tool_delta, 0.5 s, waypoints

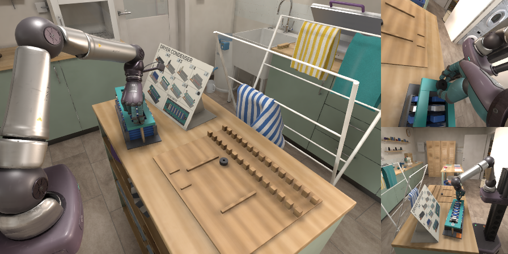R -195 509 757, 0 100 0, 2 0 -100, 26, tips 15 25 124, 25 66 126, 5 66 126, -10 43 56, -22 42 51. Base. Camera 639, 0 59 81, 100 0 0

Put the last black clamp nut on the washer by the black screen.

R543518470500500465524t500490499i499512499m501512500r500498506l500499504 B500500500
